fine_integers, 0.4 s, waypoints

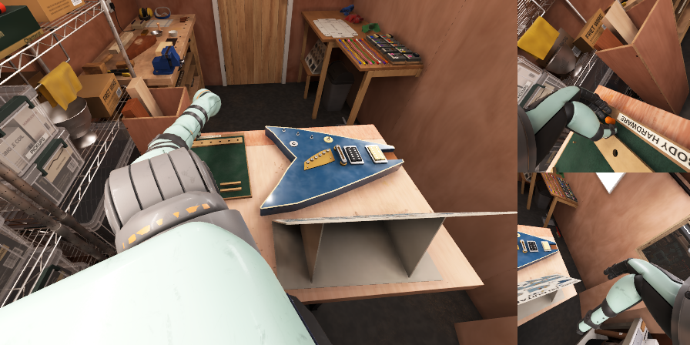R 340 38 574, 0 0 -100, 100 0 0, 81, tips 13 -10 103, 18 89 104, 3 90 105. L 147 806 27, 0 0 -100, 71 -71 0, 19, tips 12 -24 105, 20 -55 105, 5 -55 105. Base. Head 60 49. Camera 31 71 605, 32 57 -75, 87 -50 0
33960,3809,57372,-22194,-22234,17,8060,1261,-1037,10329,1784,8899,10428,339,8963,10528,14745,80631,2722,-29012,-12048,53,1910,1233,-2352,10467,2006,-5509,10540,513,-5534,10481,0,0,0,10519,8505

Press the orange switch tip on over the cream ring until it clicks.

33967,3807,57371,-22191,-22232,6,8060,1258,-1031,10331,1785,8896,10429,337,8960,10529,14761,80634,2719,-29015,-12048,50,532,1237,-3173,10475,2012,-4714,10553,513,-4831,10540,-1,4,0,10494,8487
